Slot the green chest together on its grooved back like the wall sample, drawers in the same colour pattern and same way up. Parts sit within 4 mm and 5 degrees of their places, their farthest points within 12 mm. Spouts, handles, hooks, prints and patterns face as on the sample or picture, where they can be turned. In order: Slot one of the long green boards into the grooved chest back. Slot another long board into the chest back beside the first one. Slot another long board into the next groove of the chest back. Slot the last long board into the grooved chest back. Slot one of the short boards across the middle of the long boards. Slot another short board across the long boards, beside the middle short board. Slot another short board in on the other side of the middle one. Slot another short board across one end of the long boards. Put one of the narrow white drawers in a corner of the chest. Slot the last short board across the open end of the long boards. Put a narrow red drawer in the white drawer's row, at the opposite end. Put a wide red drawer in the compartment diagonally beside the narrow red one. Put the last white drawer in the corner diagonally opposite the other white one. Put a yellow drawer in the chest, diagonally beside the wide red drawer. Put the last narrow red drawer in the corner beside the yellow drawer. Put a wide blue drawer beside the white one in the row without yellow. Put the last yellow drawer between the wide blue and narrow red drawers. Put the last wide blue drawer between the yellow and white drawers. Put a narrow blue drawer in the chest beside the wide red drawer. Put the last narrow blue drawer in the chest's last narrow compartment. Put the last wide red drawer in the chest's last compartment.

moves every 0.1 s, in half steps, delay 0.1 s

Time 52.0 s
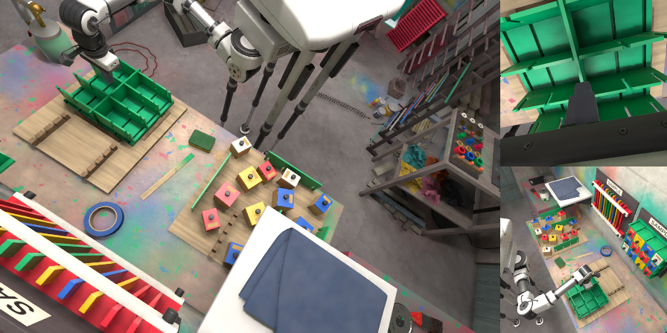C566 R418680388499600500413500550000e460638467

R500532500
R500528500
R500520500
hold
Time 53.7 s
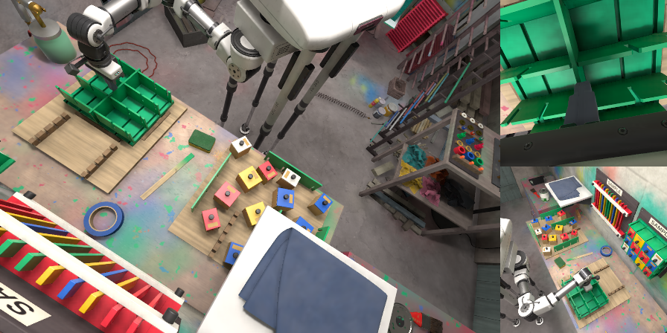C566 R418688387500600500413500550000e459642468

R500482500
hold
hold
hold
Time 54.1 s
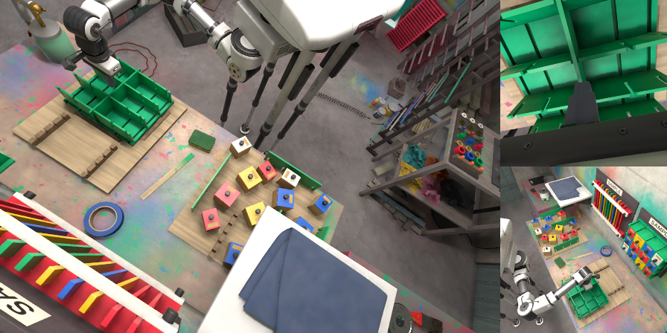C566 R418684388499600500413500550000e459640468

R504508500499500497500
R506516501
R508526502
R508530502
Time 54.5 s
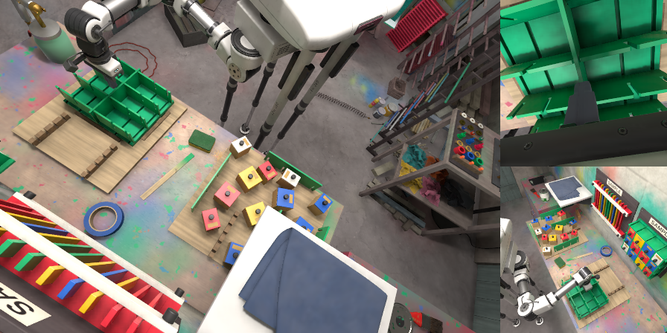C566 R419686388501600499413501550000e459641468

R506528501
R503524499
R500524500
R500530500
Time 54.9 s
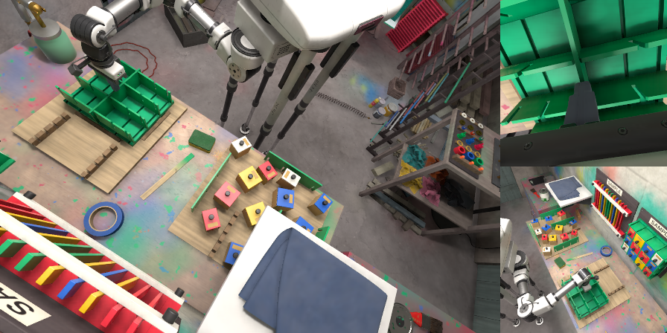C566 R420690388500600499413500550000e459643469

R500532500
hold
hold
R500522500
R500512500501500498500
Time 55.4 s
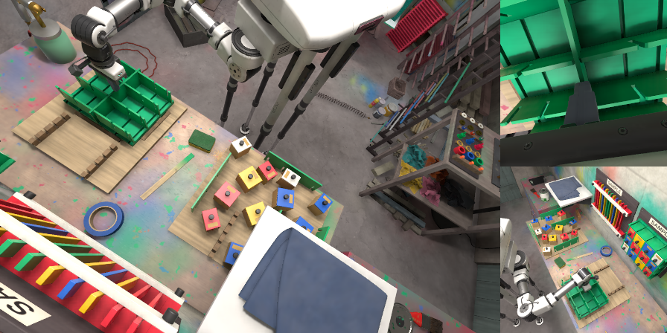C566 R420690388499600500413500550000e459643469

R500502500503500499500
R500494500503500499522
R500492500
hold
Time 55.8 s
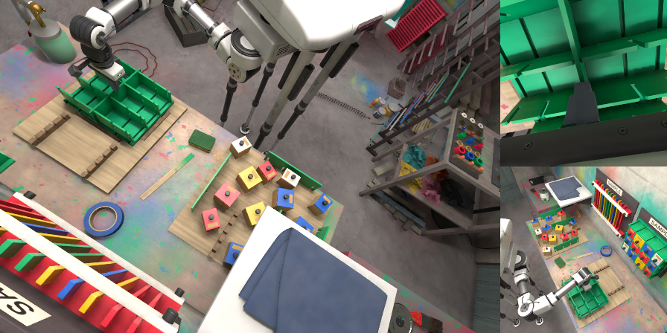C566 R420689388500600502413499550000e459642468

hold
hold
hold
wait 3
R500506500
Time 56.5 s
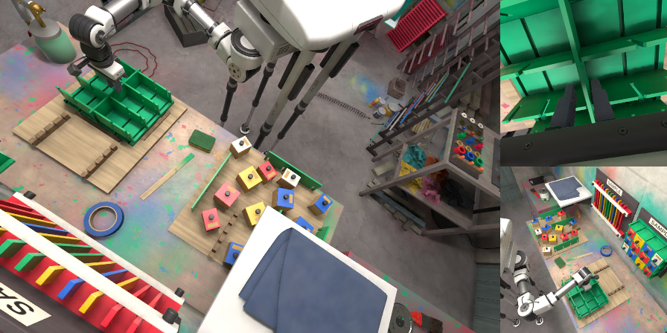C566 R420689388500600501413499550022e459642468

R500516500502500501500
R500528500
R500536500
R500530500
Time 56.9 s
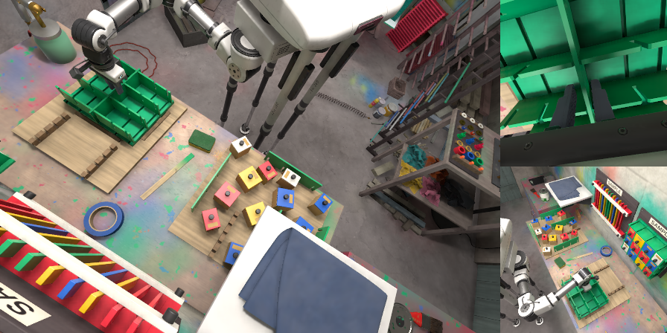C566 R420693388500600502413499550022e459643468

R499520502500500500478
R500510500
R500506500
hold
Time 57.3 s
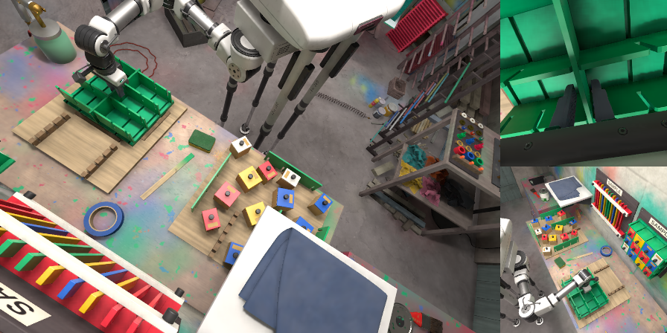C566 R420696388500600502413499550022e459645469

hold
R500500500
hold
hold
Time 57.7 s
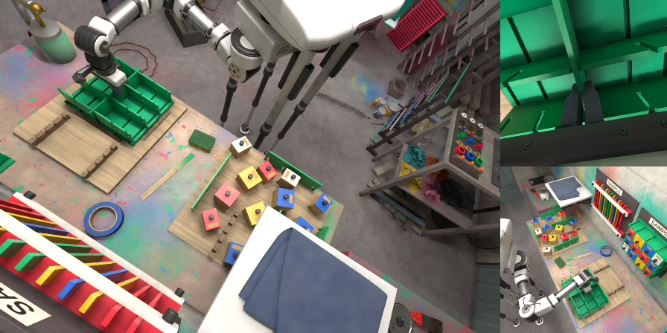C566 R420697388501600502413500550005e459645469

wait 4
R500494500
hold
hold
hold
R502492497
R502492492
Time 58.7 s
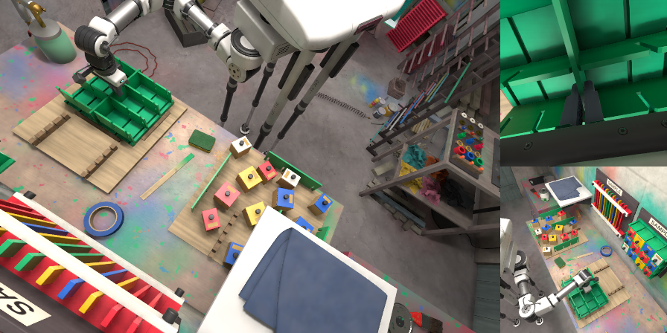C566 R420697388500600502413499550005e459645469

R503492490
R502498492497500501500
R503502495
R503504495495500501500
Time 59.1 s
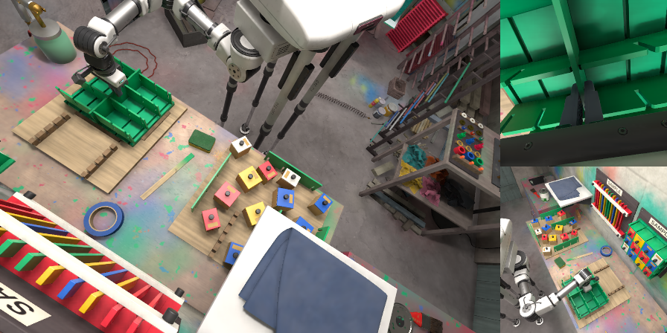C566 R420696387501600503414499550005e458644467

R502506497493500500500
R502508497
R504508498
R504508498496500500500
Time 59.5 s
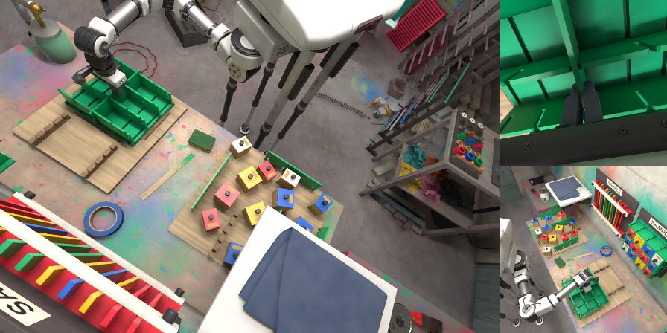C566 R420697387501600501414500550005e458645468

hold
hold
R502504497
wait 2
R502500497498500499515
R502498497
hold
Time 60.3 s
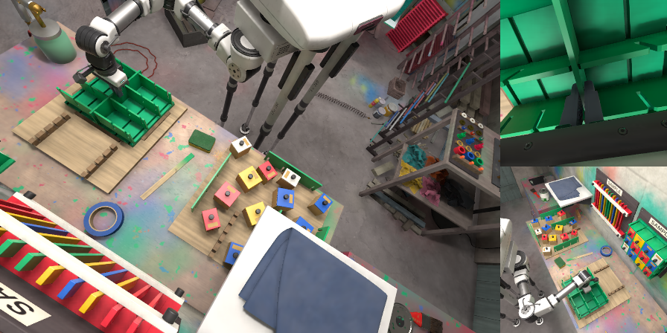C566 R420698388500600500414500550005e459646469

hold
hold
hold
hold
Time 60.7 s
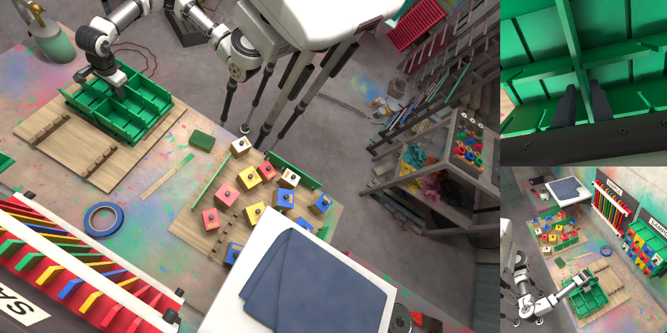C566 R420697387501600499414501550020e459646469

hold
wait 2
R500504500
hold
hold
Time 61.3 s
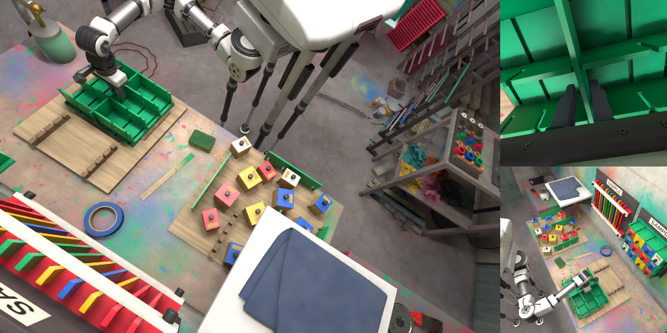C566 R420698387501600499414501550020e459646469

hold
R500490500
R500478500
R500460500
R501452503500500500480
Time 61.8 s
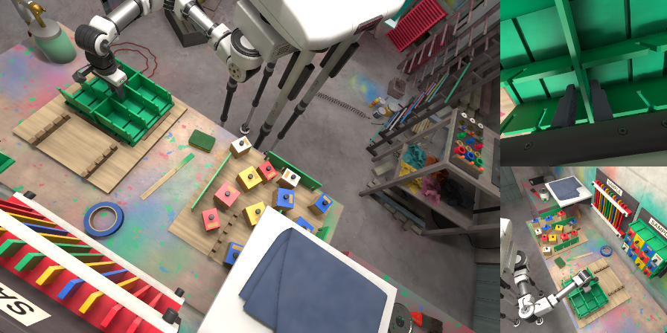C566 R420696387501600499414501550020e459646469

R506462513
R514480527
R529494549e530508543
R541498568
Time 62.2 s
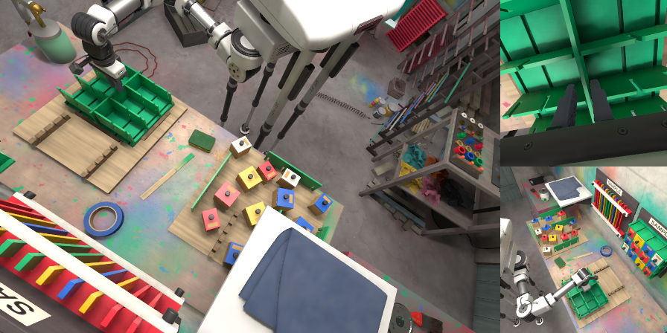C566 R422689390501600499414501550020e461642471

R546500576
R543500569
R532500551
R520502533
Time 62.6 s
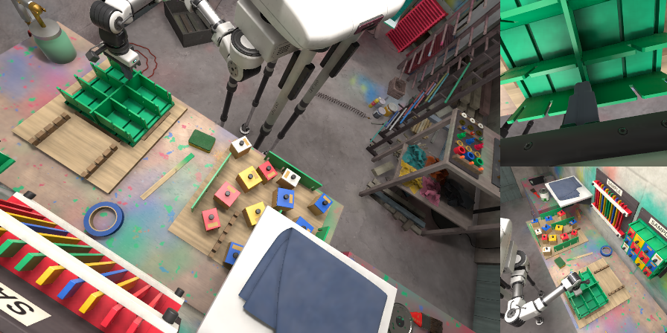C566 R430688403500600499414501550000e471644483

R509506517
R503512506
R500520500
R500524500
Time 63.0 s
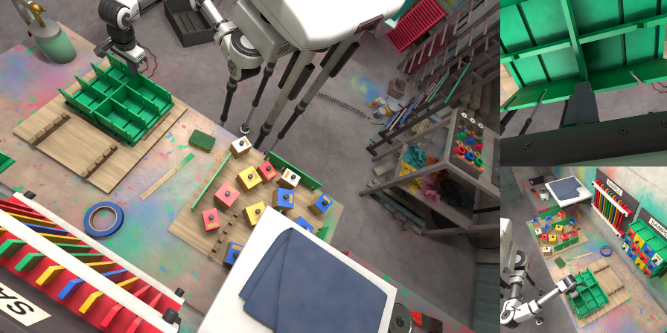C566 R432690408501600499414501550000e475645487

R500522500
R500522500
R500524500
hold
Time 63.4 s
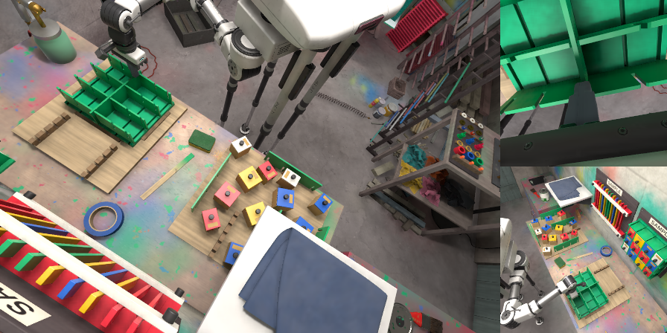C566 R432691408500600499414500550000e475646487

hold
R500526500
R500528500
R500530500
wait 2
R500518500
R502504497
R511484485
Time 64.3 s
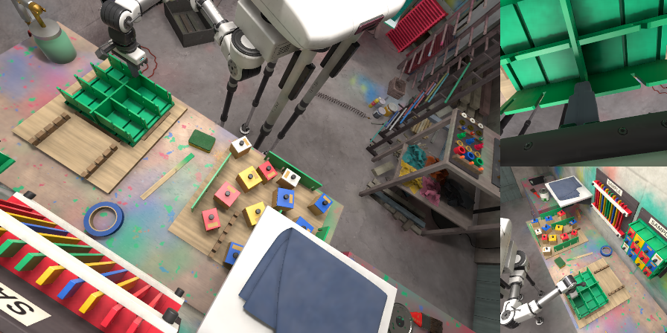C566 R432691408500600499414500550000e475646487

R526464467
R548460442
R565472420
R573488408
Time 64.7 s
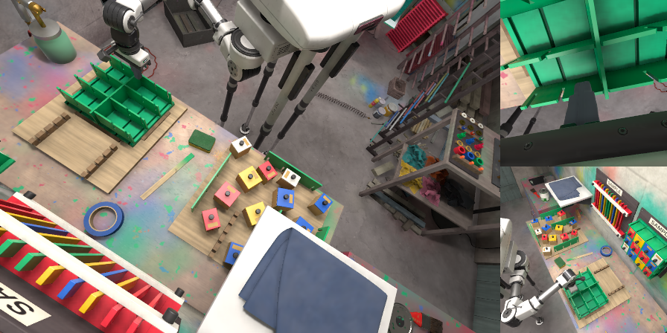C566 R439686400500600499414501550000e473642484

R575496405500498500522
R575502407
R576504406
R576506406
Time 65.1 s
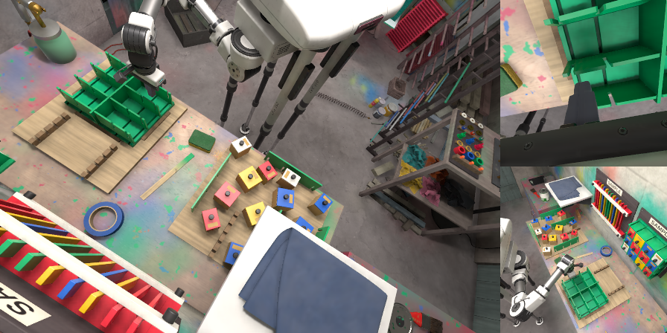C566 R454685382500600500413500550002e465636473

R576508406e454478413
R575508407e444506402
R575508407e447508392
R576508406498500499500e457498387
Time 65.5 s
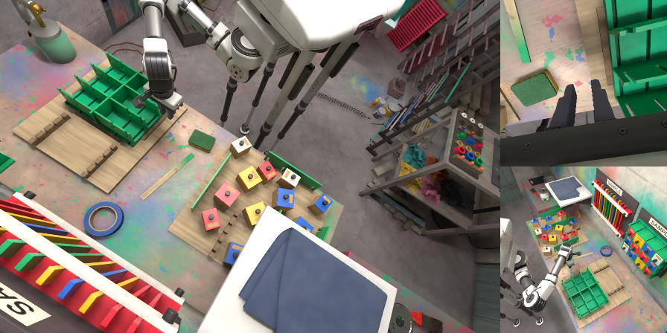C566 R470686363501600500413501550022e455632455

R576508406e463506378
R578508407e470508373
R575508407e483498374
R575506407e493502370
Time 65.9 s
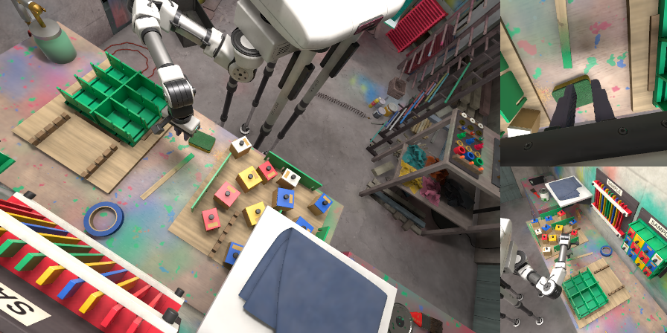C566 R485688345501600500413501550022e448633431

R575506407e497520366
R576508406e508516368
R575510407e522502376
R570506416
